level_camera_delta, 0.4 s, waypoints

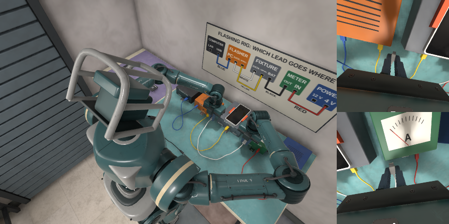R 343 842 444, -1 100 1, 68 1 -73, 15. L 198 842 600, 1 100 -1, 69 -1 -73, 11. Base. Camera 904, -5 79 61, 100 6 0

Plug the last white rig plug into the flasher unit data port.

R500500500500500500485 L508502495500500500489
